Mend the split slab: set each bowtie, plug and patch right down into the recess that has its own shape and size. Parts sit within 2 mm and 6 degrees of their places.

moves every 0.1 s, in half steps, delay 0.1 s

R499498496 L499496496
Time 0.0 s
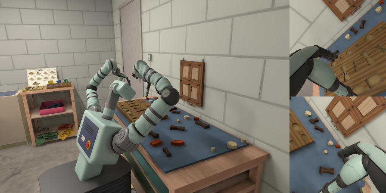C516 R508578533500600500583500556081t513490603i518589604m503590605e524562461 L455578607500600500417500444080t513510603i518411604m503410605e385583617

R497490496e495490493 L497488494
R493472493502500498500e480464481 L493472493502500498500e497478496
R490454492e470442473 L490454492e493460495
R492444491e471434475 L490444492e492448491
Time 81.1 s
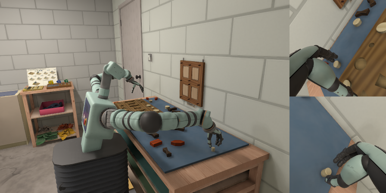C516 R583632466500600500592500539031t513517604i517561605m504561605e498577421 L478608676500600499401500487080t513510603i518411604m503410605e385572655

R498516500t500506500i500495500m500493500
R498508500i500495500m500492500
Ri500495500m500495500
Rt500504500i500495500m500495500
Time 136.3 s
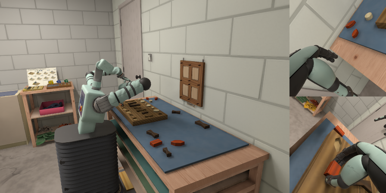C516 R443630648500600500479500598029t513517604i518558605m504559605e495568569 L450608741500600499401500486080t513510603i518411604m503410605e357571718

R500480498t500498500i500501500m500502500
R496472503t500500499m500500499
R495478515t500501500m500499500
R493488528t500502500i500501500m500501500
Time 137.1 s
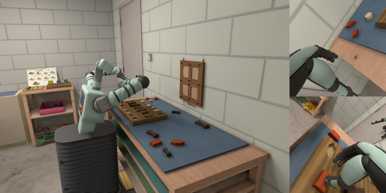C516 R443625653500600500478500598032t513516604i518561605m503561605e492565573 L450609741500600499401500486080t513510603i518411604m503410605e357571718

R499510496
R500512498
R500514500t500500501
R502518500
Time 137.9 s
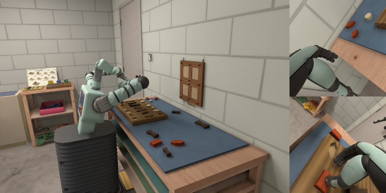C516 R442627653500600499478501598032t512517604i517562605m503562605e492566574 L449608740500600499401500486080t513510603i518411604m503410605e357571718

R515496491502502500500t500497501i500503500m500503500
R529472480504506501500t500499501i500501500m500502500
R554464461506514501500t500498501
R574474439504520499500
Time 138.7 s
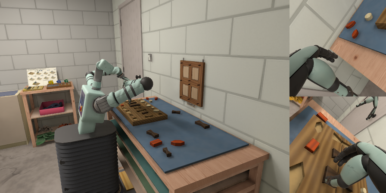C516 R464622638500600502496498600035t513515604i517563605m503563605e498564549 L450608740500600499401500486080t513510603i518411604m503410605e357572718

R587498434500524500500
R587498434500522500500
R587498434500522500500
R589498434500524498500
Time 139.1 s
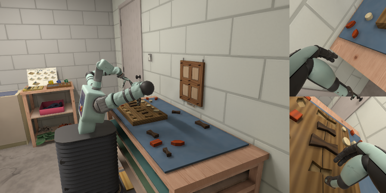C516 R484622624500600503514497599035t513515604i517563605m503563605e497567528 L450608741500600499401500486080t513510603i518411604m503410605e357572718

R589498434500524498500
R587498434502524500500e478510441
R587498434502524498500e478508447
R585498435500524498500e479506455
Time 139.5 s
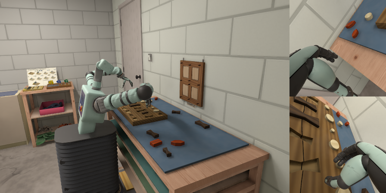C516 R504622610500600504532496595035t513515604i517563605m503564605e493570512 L450608741500600499401500486080t513510603i518411604m503410605e357571718

R587498436500524498500
R587498436500522498500
R587498434502522498500
R587498434502524498500
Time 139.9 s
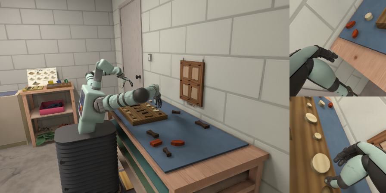C516 R523622596502600504548496588035t513515604i517563605m503564605e488572503 L450608741500600499401500486080t513510603i518411604m503410605e357571718

R587498434500524498500
R586498437500524500500
R586498437502524498500
R587498436502524498500e505504505
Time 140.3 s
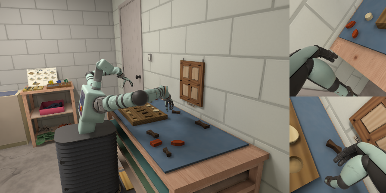C516 R543623581503600505563495577035t513515604i517563605m503564605e487574500 L450608740500600499401500486080t513510603i518411604m503410605e357571718

R586496437500524498500
R586496437500524498500
R586498439500522498500
R588498438501522496500
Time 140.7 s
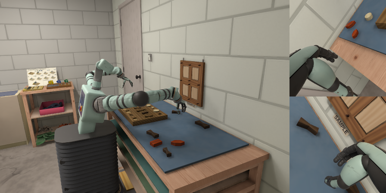C516 R563623567504600505576494565035t513515604i517563605m503564605e488575501 L450608740500600499401500486080t513510603i518411604m503410605e357571718

R588500438501524496500
R586502439499524496500
R579512444499522496500
R568524452500520498500
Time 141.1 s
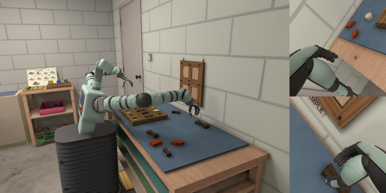C516 R583623552506600504586493551035t513515604i517563605m503564605e493580508 L450608740500600499401500486080t513510603i518411604m503410605e357571718

R545528469500514498500
R520528488500508498500
R506514497
hold
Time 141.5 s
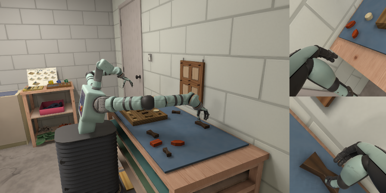C516 R593630545507600504591492541035t513515604i517563605m503564605e498586515 L450608741500600499401500486080t513510603i518411604m503410605e356571718

R496498503500500498500
hold
hold
hold
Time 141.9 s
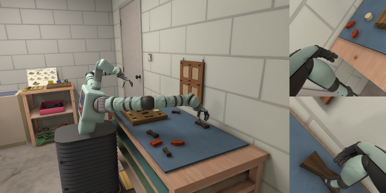C516 R594630545508600504591492541035t513515604i517563605m503564605e498586515 L450608740500600499401500486080t513510603i518411604m503410605e356571718

hold
hold
R496494501
hold
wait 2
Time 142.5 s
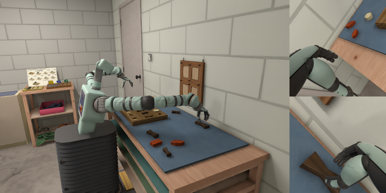C516 R594630545508600504591492541035t513515604i517563605m503564605e498586516 L450608740500600499401500486080t513510603i518411604m503410605e356571718

R496508501
R496520503t500502500i500498500m500498500e503506507
R496524503t500504500i500497500m500499500
R496522501t500501500m500499500
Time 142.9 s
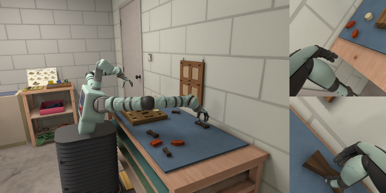C516 R593633546507600504591492541034t513516604i517562605m503563605e498586516 L450608740500600499401500486080t513510603i518411604m503410605e357571718

R496516499t500506500i500495500m500494500
R496506499t500510500i500495500m500489500
Ri500495500
R498498500t500503500i500495500m500495500
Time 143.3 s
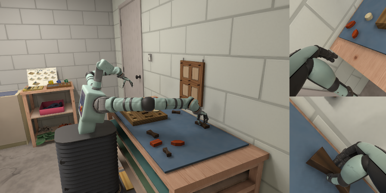C516 R593637546508600504591492541020t513523604i517556605m503555605e499588515 L450608740500600499401500486080t513510603i518411604m503410605e357572718

Ri500498499m500499499
Rt501509497i500494498m500497498
Rt501517495i500491497m500495498
Rt502519494i500490497m501494498
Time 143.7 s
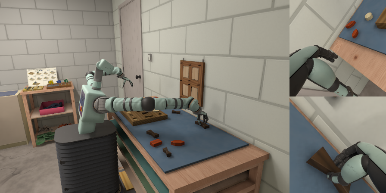C516 R594637546507600504591492541016t513525604i517553605m503554605e499588516 L450608741500600499401500486080t513510603i518411604m503410605e357572718

R496494499i500488497m501493498
R496474499500498498500t501518494i500488496m500492497
R493452503500496498500m500492497
R475436519500488500500
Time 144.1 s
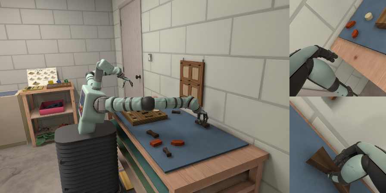C516 R593634546508600504590491542015t513526604i518553605m503554605e498587515 L450608740500600499401500486080t513510603i518411604m503410605e357572718

R454430535500480500500
R437448551500476500500
R425472563500474500500e483474473
R420488569500474502500e483480477
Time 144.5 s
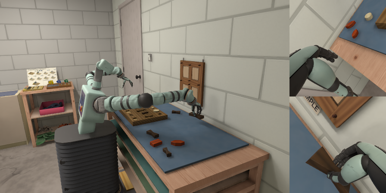C516 R583622555508600504583491555015t513525604i518552605m504554605e495580510 L450608740500600499401500486080t513510603i518411604m503410605e356572718

R420496569500474502500e486488482
R420498569500474502500e492494489
R418498571502474502500e495490497
R418500571502474502500e498492500
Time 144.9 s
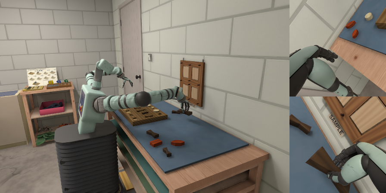C516 R566622571507600505571491570015t513525604i518552605m504554605e491577504 L450608740500600499401500486080t513510603i518411604m503410605e357571718

R420498569500474502500
R420498569500474502500
R418498569500472502500
R420498569500474502500
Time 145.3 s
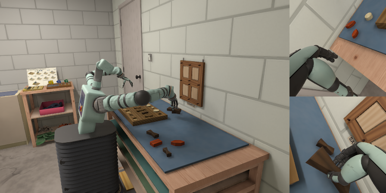C516 R548622586506600507556491582015t513525604i518552605m504554605e490575504 L450608741500600499401500486080t513510603i518411604m503410605e357571718

R420498569500474502500
R420498569500474502500
R420498569502474500500e517496533
R420498569502474500500t502519493e518494541
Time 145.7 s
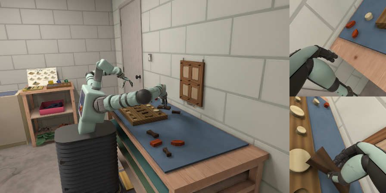C516 R531622602504600507539492592015t513525604i518552605m504554605e492574508 L450608741500600499401500486080t513510603i518411604m503410605e357571718

R422496568500474502500e519494545
R421498566500474502500
R421498566500474500500
R421498566500474500500
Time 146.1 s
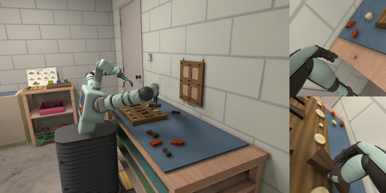C516 R514622617502600508520492598015t513526604i518553605m504554605e496572517 L450608741500600499401500486080t513510603i518411604m503410605e357572718

R421496566502476502500
R422496568502476502500
R421498566500474500500e512500575
R423498566500474500500e507496578
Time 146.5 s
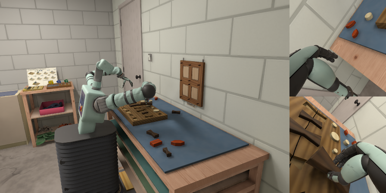C516 R496622633500600508501492600015t513526604i518553605m504554605e500572531 L450608741500600499401500486080t513510603i518411604m503410605e357571718

R423498566502474500500
R421496566502476500500
R423496564500476502500
R428496561500476502500
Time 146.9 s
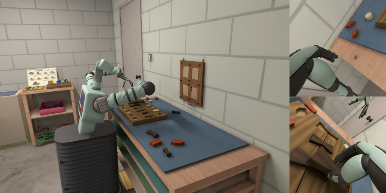C516 R479622649499600508481492598015t513526604i518553605m504554605e501571549 L450608741500600499401500486080t513510603i518411604m503410605e357572718

R437498553502480500500
R452498538502486500500
R468498523
R483496509502498500500
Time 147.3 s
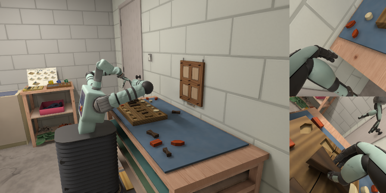C516 R467622660498600507468493595015t513526604i518553605m504554605e498573564 L450608741500600499401500486080t513510603i518411604m503410605e357572718

hold
hold
hold
hold
hold
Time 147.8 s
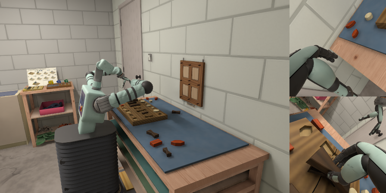C516 R466622661498600508468492594015t513526604i518553605m504554605e498573566 L450608741500600499401500486080t513510603i518411604m503410605e357572718

hold
R501498494
hold
R499496496
hold
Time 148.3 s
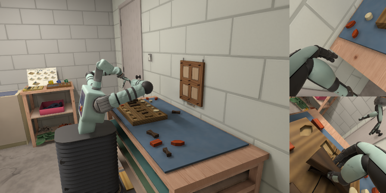C516 R466622660498600508468492594015t513526604i518553605m504554605e498573566 L450608741500600499401500486080t513510603i518411604m503410605e357572718

hold
B500505500
B500517500
Rt503519493 B500532500
B501541499
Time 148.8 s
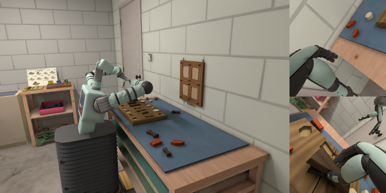C516 R465622662498600508468491594015t513526604i518553605m504554605e497573569 L449608742500600500401500486080t513510603i518411604m503410605e355572721

B501541499
B500531500
R502496489 B500515500
hold
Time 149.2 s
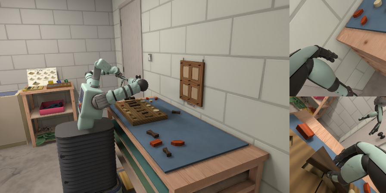C516 R458623681498600507468493594015t514526604i518553605m504553605e490573584 L442610761500600498401500486080t513510603i518411604m503410605e349572736

hold
hold
hold
hold
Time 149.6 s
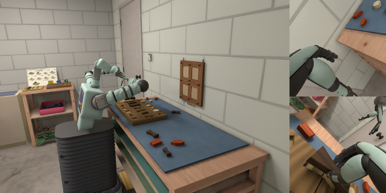C516 R459622677498600508468491594015t514526604i518553605m504553605e490573584 L443607758500600500401500486080t513510603i518411604m503410605e349572737

hold
hold
hold
hold
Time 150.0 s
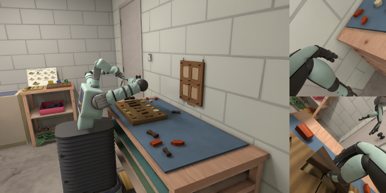C516 R458622679498600508468492594015t514526604i518553605m504553605e490573585 L442608760500600499401500486080t513510603i518411604m503410605e349572737

R500506500
R500514502
R502514502
R502512498
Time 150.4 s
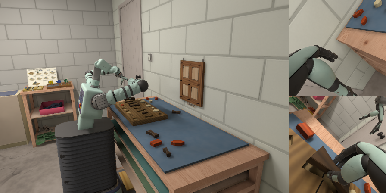C516 R458624679498600508468492594015t514526604i518553605m504553605e490574585 L442608760500600499401500486080t513510603i518411604m503410605e349572737

hold
hold
hold
R500502498500494500500
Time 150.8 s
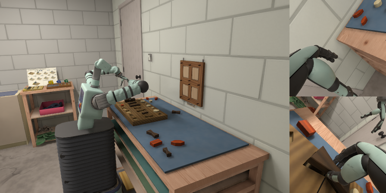C516 R459626679498600508468492594015t514526604i518553605m504553605e491576585 L442608759500600499401500486080t513510603i518411604m503410605e349572737

R499506496500488500500
R499506496
R499504496500498500500t501519493
R499506496
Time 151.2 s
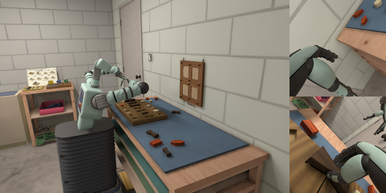C516 R459628679497600507463492593015t514526604i518553605m504553605e491578585 L442608759500600499401500486080t513510603i518411604m503410605e349572737

R497508496
R498510498
R500510498
R500508498
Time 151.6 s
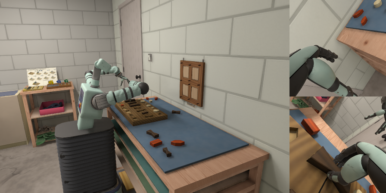C516 R459629679497600507463492593015t514526604i518553605m504553605e491579585 L442608759500600499401500486080t513510603i518411604m503410605e349571737

hold
Rt501519493i499490497
hold
Rt500515495i499492498m500495498
R500502498t500505499i500497500m500498500
R500498498t500499500i501500500m500501500
R500494498500500502500t500499500i501501500m500501500
